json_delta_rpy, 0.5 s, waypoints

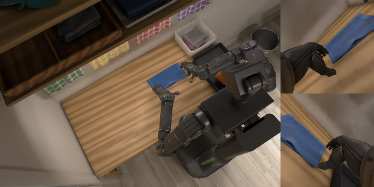R 457 -63 891, 18 2 -98, 98 9 18, 56, tips 13 5 105, 17 73 105, 3 74 105, -11 74 102, -23 75 92. L 424 160 872, 7 0 -100, -100 5 -7, 56, tips 12 -5 105, 18 -74 105, 4 -74 105, -11 -73 103, -23 -75 91. Base. Camera -57 449 2288, 36 -11 -93, -51 -85 -10

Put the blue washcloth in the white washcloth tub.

{"right": {"position": {"x": 0.2, "y": -0.1, "z": 0.1}, "thumb": {"thumb_x": 0.1, "thumb_y": 0.5, "thumb_z": -0.1}, "index": {"index_x": 0.0, "index_y": 0.2, "index_z": 0.0}, "middle": {"middle_x": 0.0, "middle_y": 0.2, "middle_z": 0.0}, "ring": {"ring_x": 0.0, "ring_y": 0.2, "ring_z": 0.0}, "little": {"little_x": 0.0, "little_y": 0.1, "little_z": 0.3}}, "left": {"position": {"x": -0.7, "y": 2.6, "z": 12.8}, "rotation": {"roll": 0.1, "pitch": 0.1, "yaw": 0.0}, "grip": 0.70, "thumb": {"thumb_x": 0.0, "thumb_y": 0.1, "thumb_z": 0.0}, "index": {"index_x": -0.1, "index_y": -0.5, "index_z": 0.0}, "middle": {"middle_x": 0.0, "middle_y": -0.2, "middle_z": 0.0}, "ring": {"ring_x": 0.0, "ring_y": -0.2, "ring_z": 0.0}, "little": {"little_x": 0.1, "little_y": -0.1, "little_z": 0.0}}}
